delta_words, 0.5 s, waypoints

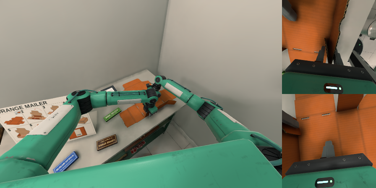R 64 655 500, -42 86 -29, -57 0 82, 0. L 60 640 363, 0 100 0, 55 0 -83, 26. Base. Head -9 49. Camera 673, 0 75 66, 100 0 0

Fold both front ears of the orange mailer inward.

R down 8 near 1 tipaway 0 open 1 L right 7 down 1 away 5 tipaway 0 close 1 B500500500
